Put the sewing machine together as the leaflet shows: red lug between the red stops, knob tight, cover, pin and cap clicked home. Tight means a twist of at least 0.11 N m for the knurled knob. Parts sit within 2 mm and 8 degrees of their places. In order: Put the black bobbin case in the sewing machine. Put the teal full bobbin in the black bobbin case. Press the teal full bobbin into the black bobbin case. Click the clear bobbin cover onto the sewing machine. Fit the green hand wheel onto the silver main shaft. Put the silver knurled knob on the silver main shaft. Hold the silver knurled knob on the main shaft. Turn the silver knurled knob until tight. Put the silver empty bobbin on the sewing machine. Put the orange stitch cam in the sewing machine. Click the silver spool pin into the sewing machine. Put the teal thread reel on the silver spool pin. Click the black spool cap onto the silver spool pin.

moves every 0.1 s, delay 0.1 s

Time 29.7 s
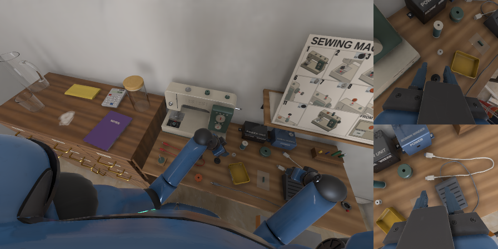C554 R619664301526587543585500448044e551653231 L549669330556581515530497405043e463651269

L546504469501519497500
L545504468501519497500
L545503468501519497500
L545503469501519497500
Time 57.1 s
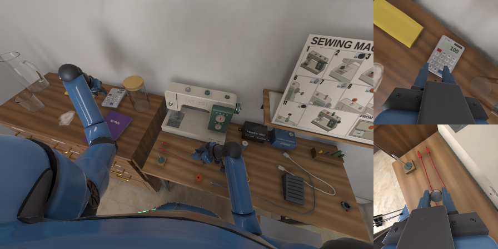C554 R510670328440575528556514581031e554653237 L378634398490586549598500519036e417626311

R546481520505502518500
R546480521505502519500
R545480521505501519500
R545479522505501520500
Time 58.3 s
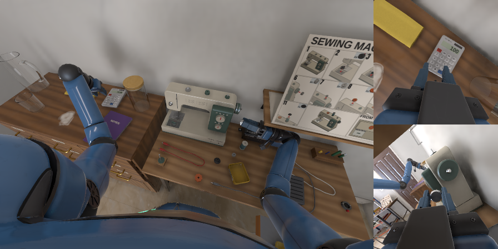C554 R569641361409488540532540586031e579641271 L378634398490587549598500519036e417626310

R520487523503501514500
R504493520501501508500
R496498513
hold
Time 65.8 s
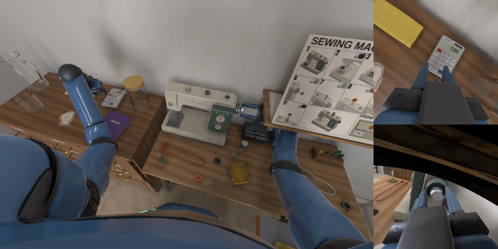C554 R567637374404500527524455586047e585627289 L378634398490587549598500519036e417626310

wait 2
R499499500500500500477
R499499500496500501500
R499500500477500507500
R500500500456500513500
R500500499445500516500
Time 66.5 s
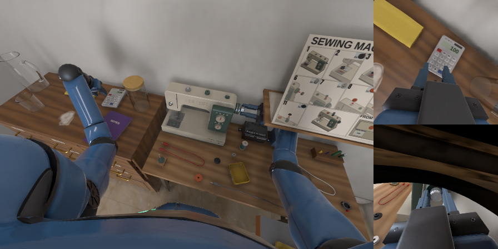C554 R567637375404500527526469592031e585627289 L378634398490587549598500519036e417626310

R500500499443500517500
R500500499443500517500
R499500499443500517490
R499500498443500517500
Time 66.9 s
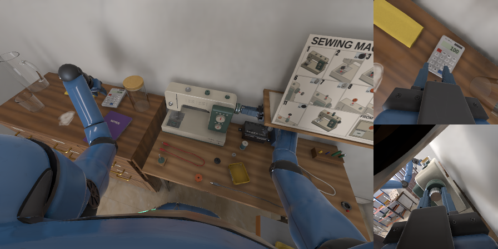C554 R567637375404500527523553581031e585627289 L378634398490587549598500519036e417626310

R499500498443499517500
R499500498444499517500
R499500498448499515514
R499500498469499509508
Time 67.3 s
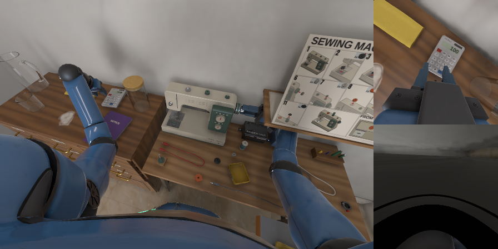C554 R567637375404500527506597521031e585627289 L378634398490587549598500519036e417626310

R499499498494499502500
R499499498523500494500
R499499498545500487500
R500499499554500484500
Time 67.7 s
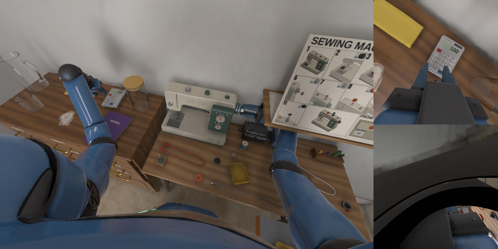C554 R567637374404500527499600498039e585627289 L378634398490587549598500519036e417626310

R501500500555500483500
R501500500555500483500
R500499500555500483500
R500499500555500484500
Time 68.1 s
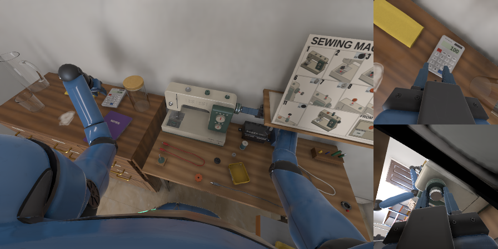C554 R567637374404500527520567572039e585627289 L378634398490587549598500519036e417626310

R500500500555500484500
R500500500556500483500
R500500500552500484485
R500499499533500490500
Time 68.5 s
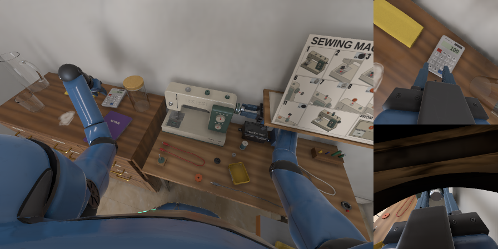C554 R567637375404500527527496596039e585627289 L379634398490587549598500519036e417626310

R500499499509500497500
R500500500480500506500
R499500499456500514500
R499500499445500516500
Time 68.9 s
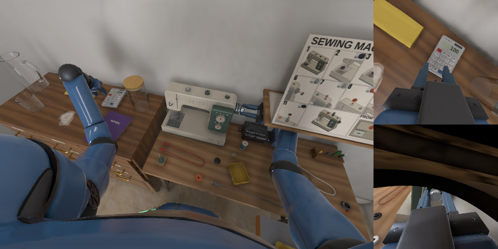C554 R567637374404500527526469591031e585627289 L379634398490587549598500519036e417626310

R499501499443499517500
R499501499443500517490
R499500499443500517500
R499500498443499517500
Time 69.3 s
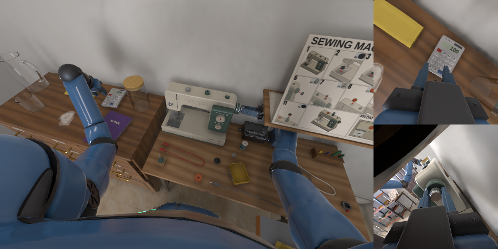C554 R567637375404500527523553582031e585627289 L378634398490587549598500519036e417626310

R499500498443499517500
R499500498443499517500
R499500498447499516515
R499500498469499510508
